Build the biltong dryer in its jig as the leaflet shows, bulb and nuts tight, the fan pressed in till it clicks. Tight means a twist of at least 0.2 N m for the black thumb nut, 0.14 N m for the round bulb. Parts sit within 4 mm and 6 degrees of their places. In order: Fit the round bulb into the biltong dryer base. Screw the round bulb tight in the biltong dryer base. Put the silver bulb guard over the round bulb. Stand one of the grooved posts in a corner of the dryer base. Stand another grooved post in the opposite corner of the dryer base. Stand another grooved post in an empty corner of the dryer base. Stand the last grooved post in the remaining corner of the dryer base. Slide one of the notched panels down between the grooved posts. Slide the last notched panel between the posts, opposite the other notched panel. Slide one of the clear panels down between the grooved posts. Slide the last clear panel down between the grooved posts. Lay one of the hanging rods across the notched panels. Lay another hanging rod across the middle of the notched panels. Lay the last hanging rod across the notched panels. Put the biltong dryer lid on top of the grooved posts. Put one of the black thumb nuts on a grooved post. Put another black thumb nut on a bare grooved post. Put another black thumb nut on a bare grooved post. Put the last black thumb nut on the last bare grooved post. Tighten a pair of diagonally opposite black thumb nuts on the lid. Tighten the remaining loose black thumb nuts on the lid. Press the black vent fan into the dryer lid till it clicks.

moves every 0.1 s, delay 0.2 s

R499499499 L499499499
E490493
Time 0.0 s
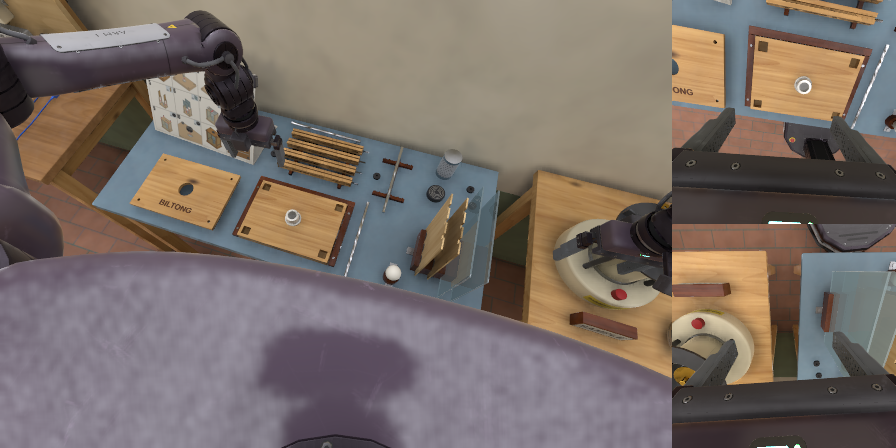C566 R622644294500600500403500524110e625528235 L451653363500600500597500476110e401555316 E514566

E467477
E442460
E432453
E445462
hold
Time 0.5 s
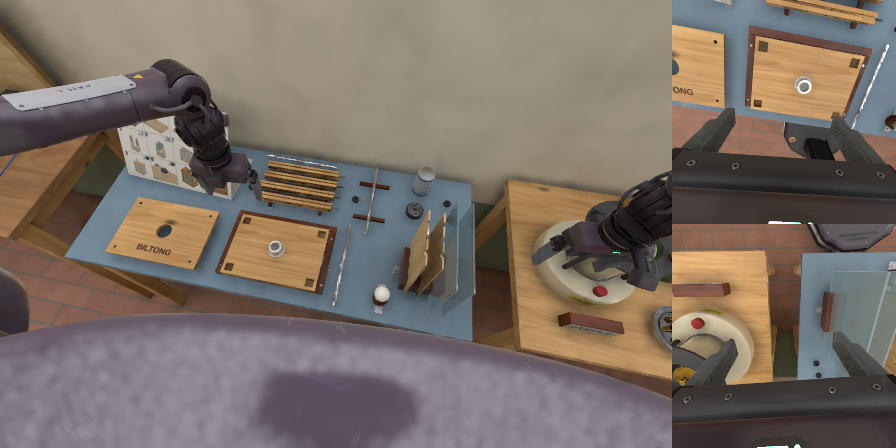C558 R608646314500600500400500505110e623529257 L428655350500600500600500495110e388556294 E502558

hold
hold
hold
hold
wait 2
R500499498
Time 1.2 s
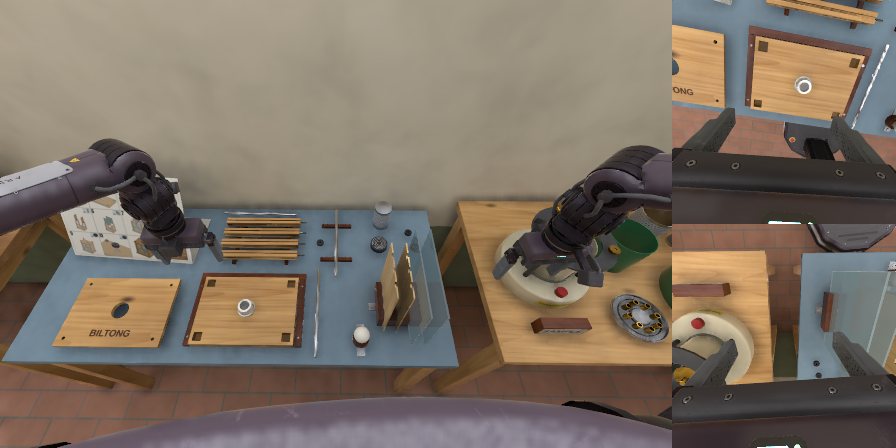C554 R599647325500600500400500494110e620531270 L415656340500600500600500506110e382558281 E496554

R501498498
R501496497501501500500
R501495496501502500500
R501494495501502500500e501497496
R502493494501502500500e501496495
R501492494502503501500e502497492
R500492493502503501500
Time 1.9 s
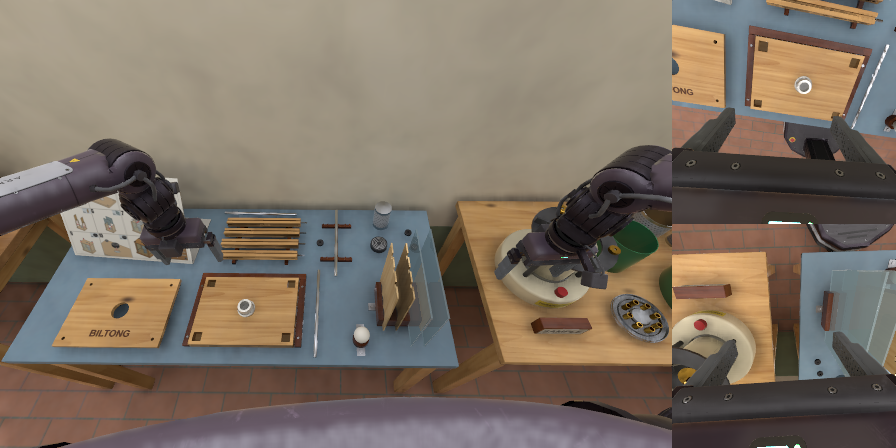C554 R599646324500600501400500496110e621531267 L415656340500600500600500506110e382558281 E496554

R498491492502503501500
R496491491502504502500e504502488
R493492491502504503500
R489493491502503504500
R486493492502502504500e505508487
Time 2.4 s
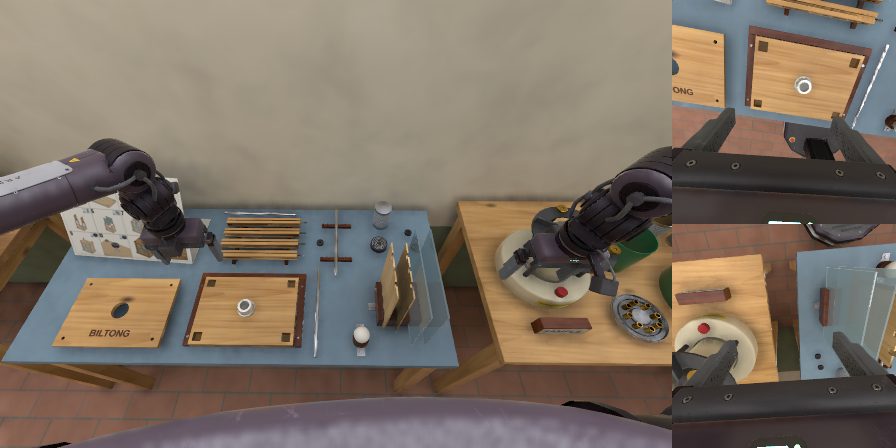C554 R598641320497600505400497503110e624532257 L415656340500600500600500506110e382558281 E496554

R482493493502502504500e505510488
R478493493502501505500e505514489
R475493493503500505500e505517489
R472492495503499505500e505519491
R470492495503497506500e503523494
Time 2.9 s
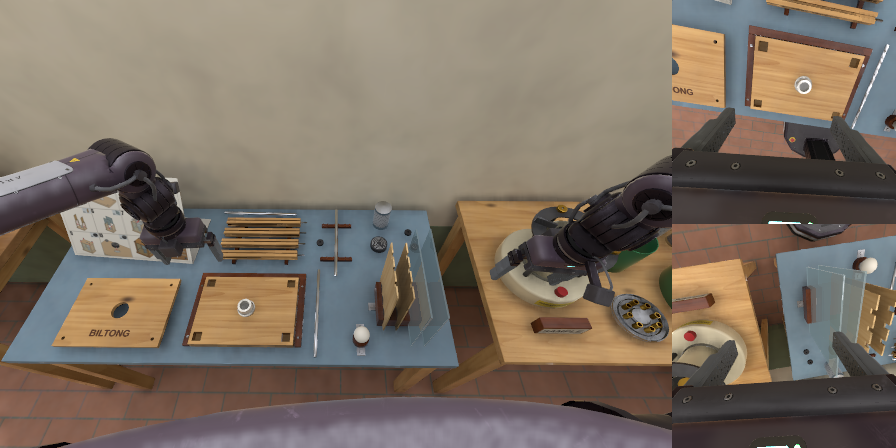C554 R589638318489599510401488506110e626537250 L415656340500600500600500506110e382557281 E496554

R469492496503497506500e503524495
R467490498503496505500
R467490498503495505500
R468489498504495504500
R469489498504495504500
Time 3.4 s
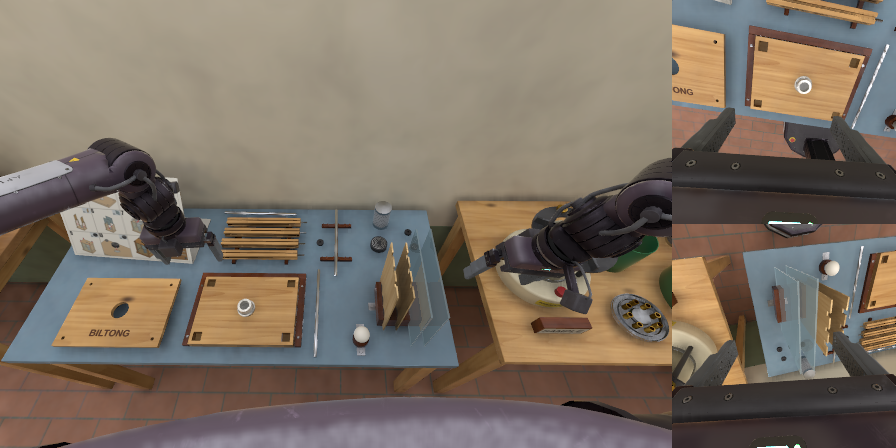C554 R574634317479597514402479501110e627544248 L415656340500600500600500506110e382557281 E496554

R471489497503494503500e500521508
R474489497503494503500e499518509
R477490497503494502500e499512511
R480492497503495502500
R482491498503496501500 L500499499
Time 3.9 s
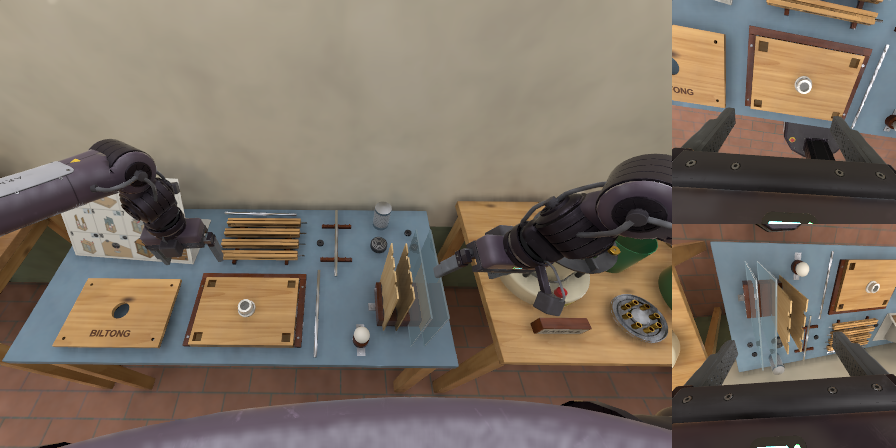C554 R556628316471594518405472488110e627553251 L415656340500600500600500506110e382558281 E496554

R486493497502496501500
R489494498502497501500
R493496497501498500500
R496498498
hold
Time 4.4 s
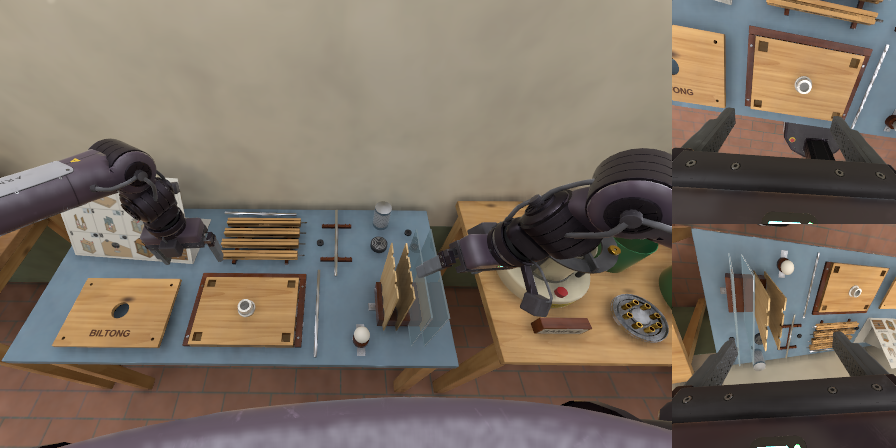C554 R548625316468593520406472480110e627556254 L416656340500600500600500506110e382558281 E496554

R500499499
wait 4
R500499498
hold
R501499498
hold
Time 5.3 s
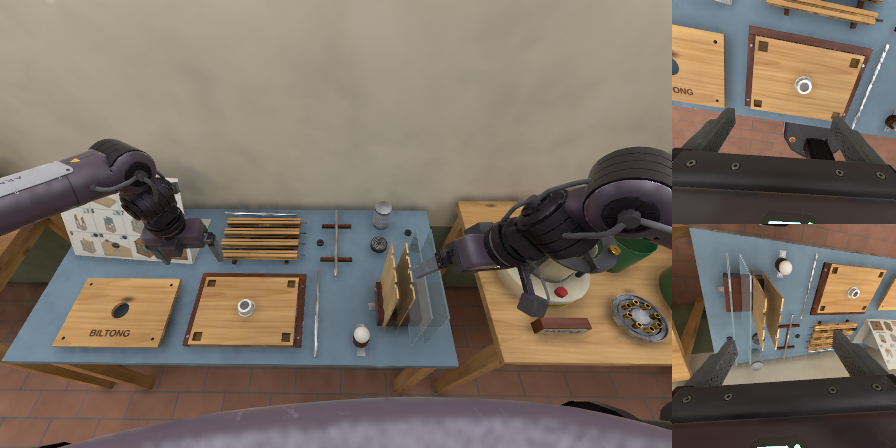C554 R547624315468593519406472480110e626556255 L416656340500600500600500506110e382558281 E496554

hold
hold
R499485502500499501500e499497506
R499470505499498501500e498499510
R500459509498498501500e496505516
R499456510497498501500e494506522
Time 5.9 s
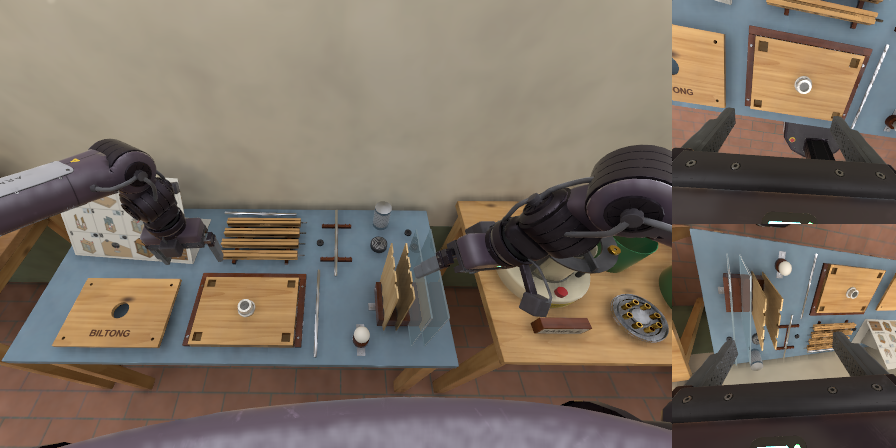C554 R547620316467592519407471479110e626555256 L415656340500600500600500506110e382558281 E496554

R500463510498498501500e494500521
R500475509498498501500e496491517
R501481508498498500500e496486513
R501480508499498500500e497483512
R502482510498498500500e496480512
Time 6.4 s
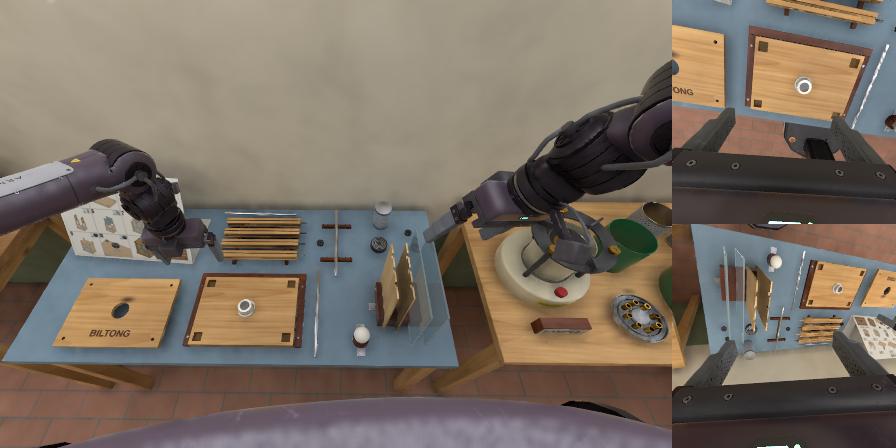C554 R548601322465593514408468476110e624551264 L416656340500600500600500506110e382557281 E496554

R508487517497497498500e493479517
R513491525497496497500e491476519
R519495528497497496500e489474518
R529500531498499494500e489474515
R538504530500501492500e490477511
